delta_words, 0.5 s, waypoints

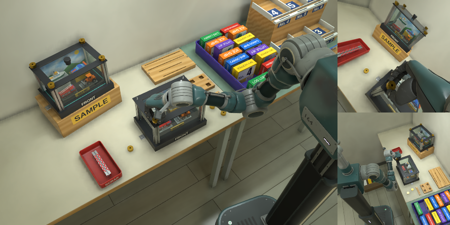R -51 936 730, -1 100 -1, -79 0 62, 18, tips 15 29 124, 24 62 126, 5 62 125, -10 43 56, -22 42 51. Base. Camera 1130, 0 78 63, 100 0 0

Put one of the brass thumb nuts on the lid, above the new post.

R down 3 away 2 tipaway 0 close 15t501515495i498491497m500493497r499499500l501499501 B500500500
